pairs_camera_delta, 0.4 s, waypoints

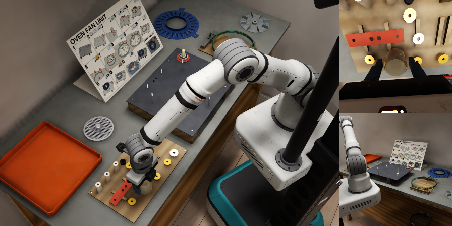R -88 241 1235, 0 61 79, 55 -66 51, 62. Base. Camera 1170, 0 -61 -79

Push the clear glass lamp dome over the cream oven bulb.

position x=+0 y=+3 z=+5 rotation rx=-0.1 ry=-0.1 rz=+0.1 | base forward=+0 left=+0 turn_left=+0.0
